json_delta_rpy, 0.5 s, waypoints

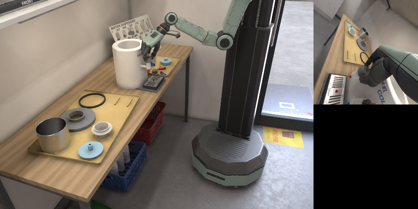R 390 -463 1012, 7 -28 -96, 95 -28 15, 17, tips 20 31 148, 21 82 149, 8 52 86, -13 48 76. Base. Camera 1676 371 1683, -71 -44 -55, -50 86 -4

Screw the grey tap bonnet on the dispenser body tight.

{"arm": {"position": {"x": 0.0, "y": 0.9, "z": -0.4}, "rotation": {"roll": 0.7, "pitch": 0.0, "yaw": -14.2}, "grip": 0.02, "thumb": {"thumb_x": 1.8, "thumb_y": 17.6, "thumb_z": -4.5}, "index": {"index_x": 2.4, "index_y": -16.1, "index_z": -4.5}, "middle": {"middle_x": 0.0, "middle_y": 0.1, "middle_z": -8.1}, "ring": {"ring_x": 0.0, "ring_y": 1.0, "ring_z": -5.9}}, "base": {"forward": -0.2, "left": 0.0, "turn_left": 0.0}}
